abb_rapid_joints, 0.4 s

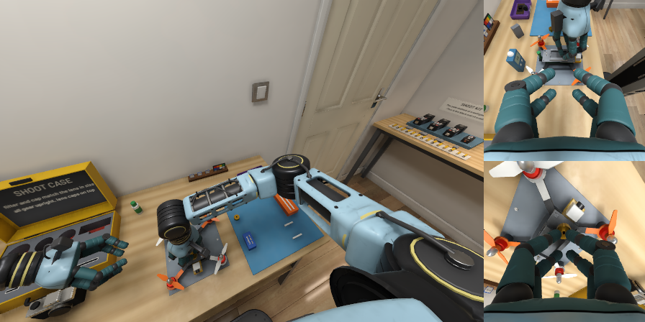R joints 72 13 -96 100 68 -80 -38, 379 40 887, 6 5 -100, -60 80 0, 5, tips 18 -12 131, 19 9 130, -19 10 131, -19 -11 131. L joints 56 80 -73 113 131 -57 9, 394 193 989, -1 -79 -62, -100 2 0, 26, tips 19 21 131, 19 -21 131, -19 -21 131, -19 21 131. Torso joints 748. Base. Camera 127 -34 1456, 68 -32 -67, -42 -91 0
T_ROB_R: MoveAbsJ [72.4,13.5,-95.8,99.7,68.0,-80.5,-38.4], vmax, fine, tool0;
T_ROB_R: g_MoveTo 4.7;
T_ROB_R: Set_thumb [18.2,-11.7,131.3];
T_ROB_R: Set_index [18.6,9.2,129.9];
T_ROB_R: Set_middle [-18.6,10.3,131.2];
T_ROB_R: Set_ring [-18.6,-10.7,131.1];
T_ROB_L: MoveAbsJ [55.9,80.5,-73.3,112.9,131.0,-56.8,9.2], vmax, fine, tool0;
T_ROB_L: g_MoveTo 25.6;
T_ROB_L: Set_thumb [18.6,20.9,131.2];
T_ROB_L: Set_index [18.6,-20.9,131.1];
T_ROB_L: Set_middle [-18.6,-21.1,131.4];
T_ROB_L: Set_ring [-18.6,21.1,131.1];
Set_torso [748.0];
Set_base [0.0,0.0,0.0];

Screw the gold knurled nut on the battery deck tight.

T_ROB_R: MoveAbsJ [66.6,13.8,-91.4,99.4,61.7,-88.5,21.2], vmax, fine, tool0;
T_ROB_R: g_MoveTo 5.2;
T_ROB_R: Set_thumb [18.9,-11.1,131.5];
T_ROB_R: Set_index [18.6,11.3,132.7];
T_ROB_R: Set_middle [-18.6,10.7,131.2];
T_ROB_R: Set_ring [-18.6,-11.0,131.2];
T_ROB_L: MoveAbsJ [55.9,80.3,-73.4,112.6,130.9,-56.8,9.2], vmax, fine, tool0;
T_ROB_L: g_MoveTo 25.5;
T_ROB_L: Set_thumb [18.6,21.0,131.3];
T_ROB_L: Set_index [18.6,-20.6,131.4];
T_ROB_L: Set_middle [-18.6,-21.7,131.2];
T_ROB_L: Set_ring [-18.6,21.6,131.5];
Set_base [-0.1,-0.1,0.0];
